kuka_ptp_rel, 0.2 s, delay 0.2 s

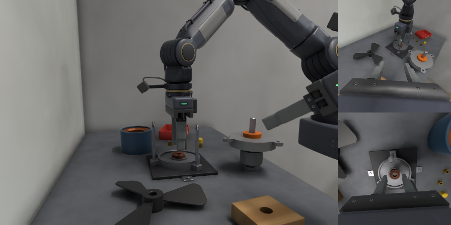R joints 12 41 4 91 -30 49 26, 511 -280 62, 0 0 -100, -24 -97 0, 41. L joints 21 43 41 123 -42 -7 -23, 443 -35 157, 35 -77 -53, -91 -41 0, 56. Torso joints 487. Base. Camera 790 266 235, -42 -90 -15, -91 42 -1

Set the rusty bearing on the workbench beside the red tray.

R: PTP_REL {A1 0.11, A2 0.78, A3 -0.30, A4 0.12, A5 -0.25, A6 -0.97, A7 0.18}
